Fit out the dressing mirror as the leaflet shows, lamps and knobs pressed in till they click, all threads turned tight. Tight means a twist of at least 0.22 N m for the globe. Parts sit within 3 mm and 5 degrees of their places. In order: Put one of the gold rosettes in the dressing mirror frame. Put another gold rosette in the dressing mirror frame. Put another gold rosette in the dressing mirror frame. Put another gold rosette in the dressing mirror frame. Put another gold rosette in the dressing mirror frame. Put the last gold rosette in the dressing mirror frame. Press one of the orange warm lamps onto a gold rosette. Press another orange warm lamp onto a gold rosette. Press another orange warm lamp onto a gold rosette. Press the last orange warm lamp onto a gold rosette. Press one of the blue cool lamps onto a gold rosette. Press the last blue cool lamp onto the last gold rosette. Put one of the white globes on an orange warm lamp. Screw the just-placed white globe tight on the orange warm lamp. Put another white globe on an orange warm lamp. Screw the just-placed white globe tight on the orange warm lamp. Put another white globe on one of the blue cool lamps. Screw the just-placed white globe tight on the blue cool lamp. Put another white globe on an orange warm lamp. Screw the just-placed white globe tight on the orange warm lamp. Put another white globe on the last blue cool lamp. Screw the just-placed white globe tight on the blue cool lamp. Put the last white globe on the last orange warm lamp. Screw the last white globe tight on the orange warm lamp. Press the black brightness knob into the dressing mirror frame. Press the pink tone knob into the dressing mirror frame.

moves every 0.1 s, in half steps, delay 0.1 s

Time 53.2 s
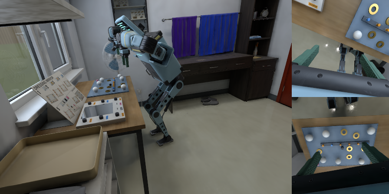C523 R434538636500600500534500406110e412499707 L456553565499600500466499594110e505513506

hold
L506504487500498500500
L516510470498496499500
L527516443498492499500
L537522421500488500500
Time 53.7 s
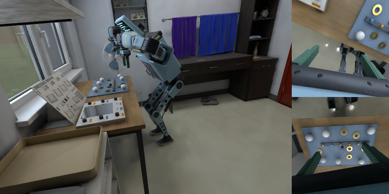C523 R434538636500600500535500406110e412499707 L458554561500600500464500593110e508515505

L545528407500484500500
L547530404501484498500
L550532406501484498500
L555532409498484499500
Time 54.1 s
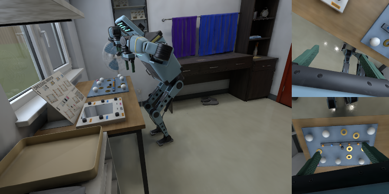C523 R434538636500600500535500406110e412499707 L467560541500600501454499589110e527525500

L562536417498484499500
L570540427500484500500
L583546440500482500500
L588550456498482499500e609552539
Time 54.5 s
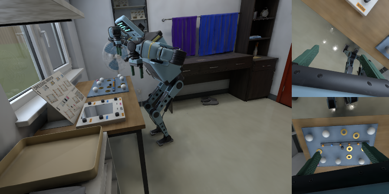C523 R434538636500600500534500406110e412499708 L482569524500600501443499582110e550536501

L591552473498482499500e608546548
L590550489500484500500e606532558
L580542500500486500500e599508561
L560530505498490499500e571492549
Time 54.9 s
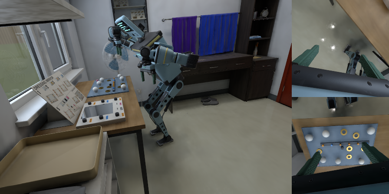C523 R434538636500600500534500406110e412499707 L503581519500600501432499573110e579545516

L534516504498494499500e540490530
Le515494510
hold
L500500500
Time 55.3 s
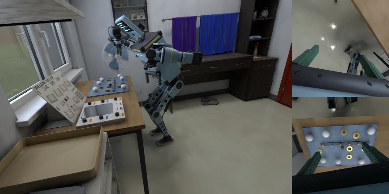C523 R434538636500600500534500406110e412499708 L508583520500600500430500572110e584544520

hold
R502494501e485524487 L498492499499500502500e507460505
R502478501e465556466 L489468495497500508500e515398513
R500464500e462564452 L487450494496500509500e514358519
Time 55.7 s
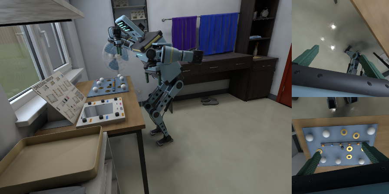C523 R435537636500600501535501406110e411501707 L507581520499600499430499572110e584541520

R498460499499502502500e474550450 L500458500500500500500e504346519
R498466499e488522468 L512476504503500492500e489354516
R498482499501500498500 L511490502503500492500e481386514
Le485432511
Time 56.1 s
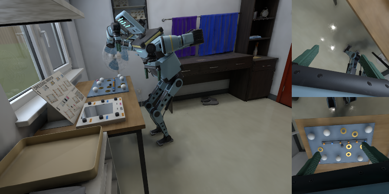C523 R434529636499600500534500406110e405511697 L507573520499600500430499572110e585510524

hold
hold
hold
hold
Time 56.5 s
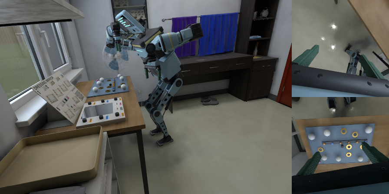C523 R434529636500600501535501406110e405510697 L507574520500600500430500572110e583501525

hold
B501503501
B501506502
B502510503
B502513505
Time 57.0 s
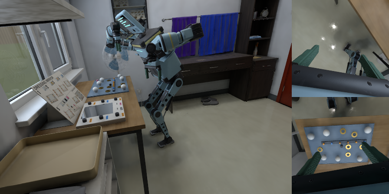C523 R434529634500600501535501406110e405510696 L508574518500600500430500571110e584501524

B503516506
B504519506
B505522507
B505524508
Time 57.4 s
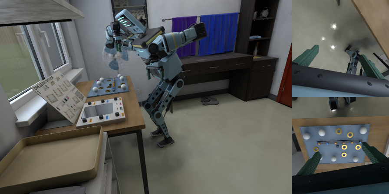C523 R436529625500600501537501407110e405510687 L512574510500600500429500570110e587501518

B505527510
B505529510
B506532511
B506533511
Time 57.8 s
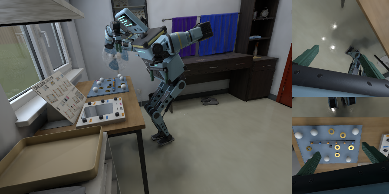C523 R439529610500600501539501408110e406510672 L518574498500600500427500568110e592501509

B507535512
B507537513
B507538513
B507538513
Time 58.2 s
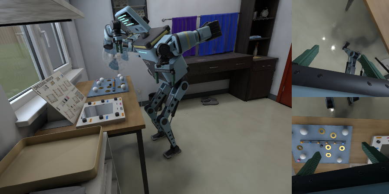C523 R443529592500600501543501410110e408510653 L526574482500600500424500565110e600501496

B507539513
B507539514
B508540514
B508539513
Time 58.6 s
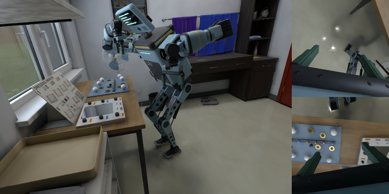C523 R448529571500600501546501411110e411510631 L536574466500600500422500562110e609501482

B507539513
B507538513
B507537513
B507536512
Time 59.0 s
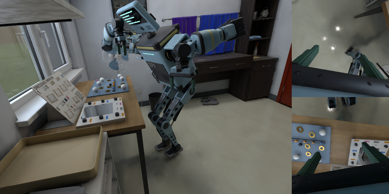C523 R454529552500600501550501413110e415510610 L546574449500600500419500559110e619501469

L500500500 B507535512
B506533511
B506530511
B505528510
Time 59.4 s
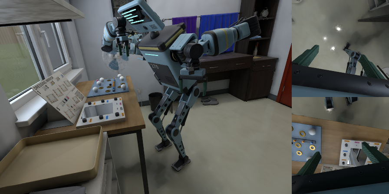C523 R460529534500600501553501415110e419510591 L556574435500600500417500556110e628501457

B505526509
B505524508
B504521507
B503518506
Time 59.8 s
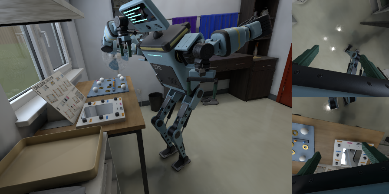C523 R465529521500600501555501417110e423510576 L563574425500600500416500554110e635501449

B503515505
B502512504
B502508503
B501505502
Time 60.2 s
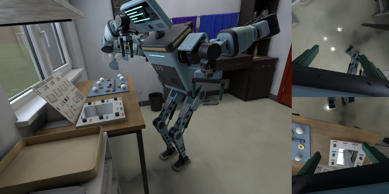C523 R468529515500600501556501417110e425510568 L567574420500600500415500553110e639501444

hold
hold
hold
R493510517500502500500e495496525
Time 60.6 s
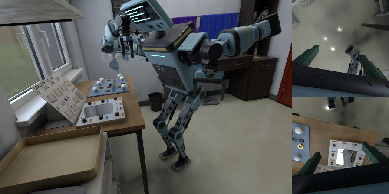C523 R469529514500600501556501417110e425510566 L568574419500600500415500552110e640501443

R485520536498506499500e490488561
R475530558498512499500e487484596
R468538575500516500500e493480619
R464544584502522501500e502480635
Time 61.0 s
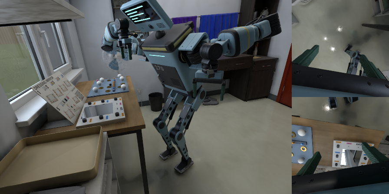C523 R464534523500600500551500414110e423508578 L568574419500600500415500552110e640501443

R463546589500526500460e507504631
R463546589500528500460e509530618
R461546588500530500460e516542611
R461546588502530501468e524544614
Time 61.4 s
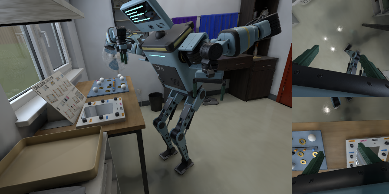C523 R455545544500600499530499405077e425512612 L568574419500600500415500552110e640501443

R463546589502528501500e536542610
R463546589502528501500
R463546589502530501500
R463546589502530501500
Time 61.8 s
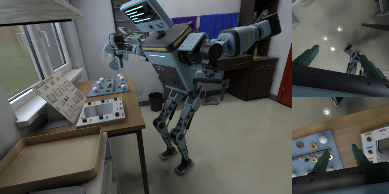C523 R448554560500600500512500401060e431519630 L568574419500600500415500552110e640501443

R463546589500528500500
R463548589500528500500
R463548586502528501500
R463552586502530501500
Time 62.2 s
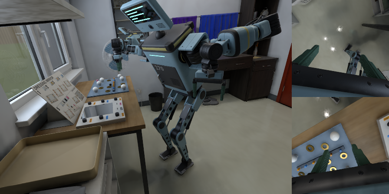C523 R440565579500600499490499400060e447527651 L568574419500600500415500552110e640501443

R465556583502530501500
R467560579502528501500e573514543
R469564573502526501500
R472572566500524500500
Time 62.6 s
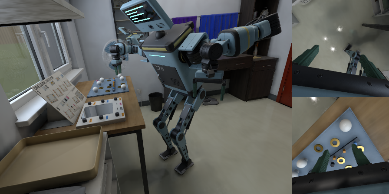C523 R431579598500600500467500406060e468531665 L568574419500600500415500552110e640501443

R480574554500518500500
R487562533502512501500
R494546515502508501500
R498524503
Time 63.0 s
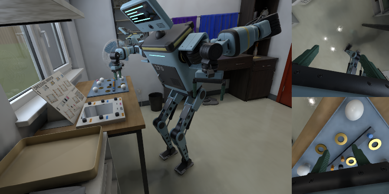C523 R428593606501600500457500410060e473530667 L568574419500600500415500552110e640501443

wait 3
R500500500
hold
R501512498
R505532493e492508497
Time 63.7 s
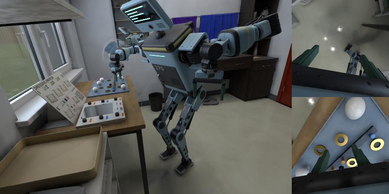C523 R428594606500600500457500410060e473530667 L568574419500600500415500552110e640501443

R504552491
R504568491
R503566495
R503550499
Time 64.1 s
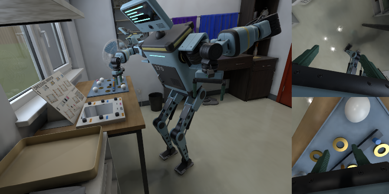C523 R428604605500600501457501410060e470531666 L568574419500600500415500552110e640501443

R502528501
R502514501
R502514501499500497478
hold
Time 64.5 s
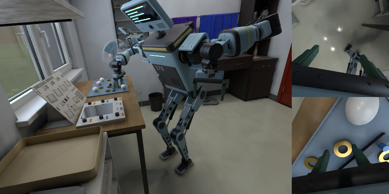C523 R429610604499600500457499410059e469530666 L568574419500600500415500552110e640501443

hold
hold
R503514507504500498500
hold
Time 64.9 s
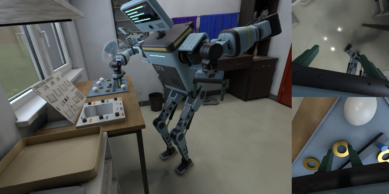C523 R428610604499600498457498410039e469530666 L568574419500600500415500552110e640501443

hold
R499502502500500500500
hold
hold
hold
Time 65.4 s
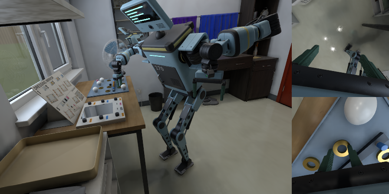C523 R428610604499600497457497410038e470530666 L568574419500600500415500552110e640502443

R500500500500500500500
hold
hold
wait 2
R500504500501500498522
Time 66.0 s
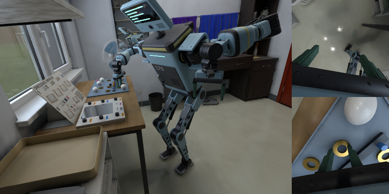C523 R428610604499600497457497410038e470530666 L568574419500600500415500552110e640501443

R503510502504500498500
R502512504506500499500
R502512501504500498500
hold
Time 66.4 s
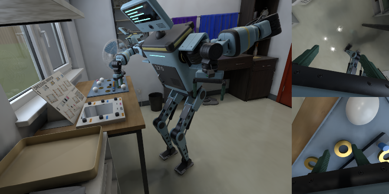C523 R429610604499600499457499410059e469530666 L568574419500600500415500552110e640501443

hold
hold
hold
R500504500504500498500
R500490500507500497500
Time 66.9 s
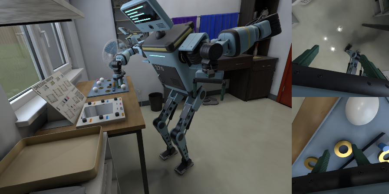C523 R429610604499600499456499410059e469530666 L568574419500600500415500552110e640502443

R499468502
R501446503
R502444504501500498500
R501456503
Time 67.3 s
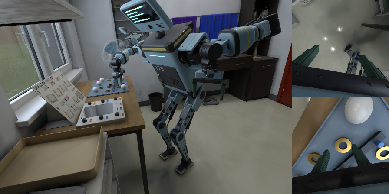C523 R429603605500600502457502410060e470530666 L568574419500600500415500552110e640502443

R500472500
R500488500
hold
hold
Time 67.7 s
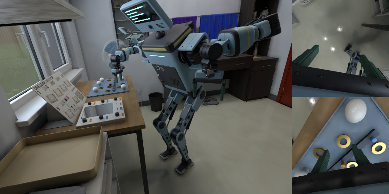C523 R429597605501600502457502410060e471529667 L568574419500600500415500552110e640501443

R497518493499500502500
R496536485496500502500
R497552486e481510492
R498558492
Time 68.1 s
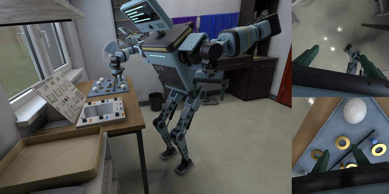C523 R429600603500600501457501410060e470529666 L568574419500600500415500552110e640501443

R499550497
R500534500
R500516500
hold
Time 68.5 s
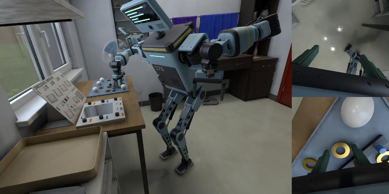C523 R428611603500600501457501410060e466531664 L568574419500600500415500552110e640502443

hold
R500500500500500500478
hold
hold
hold
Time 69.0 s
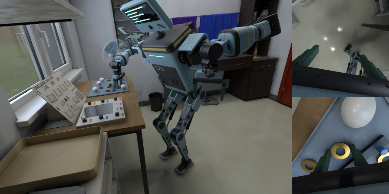C523 R428611602500600500457500410048e466531664 L568574419500600500415500552110e640502443

hold
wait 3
R499480497
R497458491500502500500
R486440471500508500500
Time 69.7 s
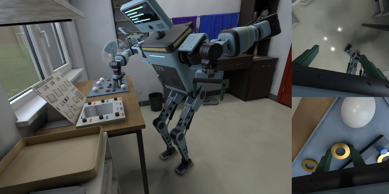C523 R428610602500600500457500410047e466531664 L568574419500600500415500552110e640502443

R476434447500512500500
R467444424500516500500
R462460408500520500500
R461478402500520500500
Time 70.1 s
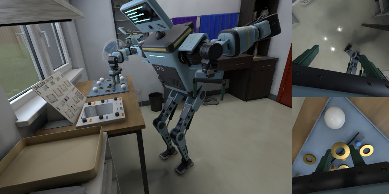C523 R424597592500600500449500414047e458531660 L568574419500600500415500552110e640502443

R458488398499520502500e410500423
R458494398499520502500
R458498398499520502500
R458502398498520499500
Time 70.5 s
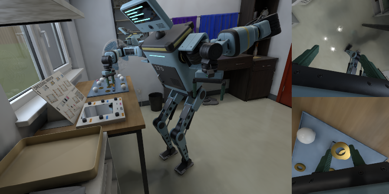C523 R415593570500600501437500422047e439532643 L568574419500600500415500552110e640501443

R458502398498520499500
R458502398499520502500e451498405
R458502398499520502500e457496400
R457500397499520502500
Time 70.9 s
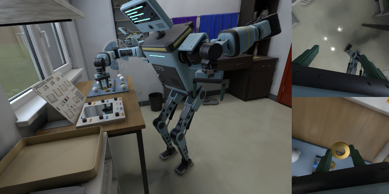C523 R406593548501600501426501433047e426532622 L568574419500600500415500552110e640501443

R460504400499520502500
R460504400499520502500
R457508400500520500500
R458510403500518500500
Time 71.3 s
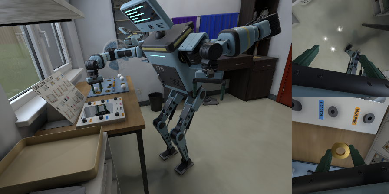C523 R398593526500600501416500445047e420533599 L568574419500600500415500552110e640501443

R462514411499514502500
R473520433499510502500
R482524459
R490516483499502502500
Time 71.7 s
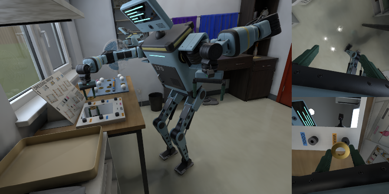C523 R390596507501600501411501455047e421536577 L568574419500600500415500552110e640501443

hold
hold
hold
hold
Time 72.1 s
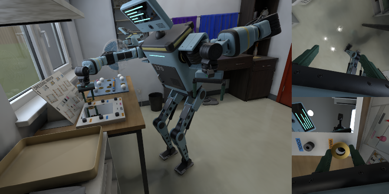C523 R389598505500600500410500456047e421537575 L568574419500600500415500552110e640501443

R497502498
R495504497
R495504497
R497504498
R498506499
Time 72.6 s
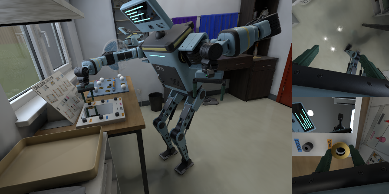C523 R388599504500600500410500456047e421537573 L568574419500600500415500552110e640501443

R500510500
R499510502
R499510502
R500510500
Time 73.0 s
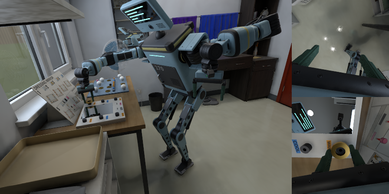C523 R388600504500600500410500455047e421538573 L568574419500600500415500552110e640501443

R500510500
R500508500
R500508500
R500510500
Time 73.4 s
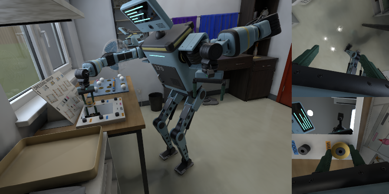C523 R388602504500600500410500456047e422539573 L568574419500600500415500552110e640501443

R500510500
R500510500
R500508500
R500508500
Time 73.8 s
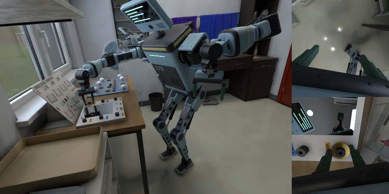C523 R388604504500600500410500456047e422540573 L568574419500600500415500552110e640501443

R500500500
hold
hold
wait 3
R500500500500500500513
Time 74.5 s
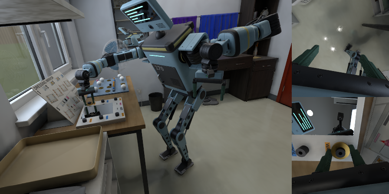C523 R388604504500600500410500456047e422540573 L568574419500600500415500552110e640501443

hold
hold
hold
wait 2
R500490500
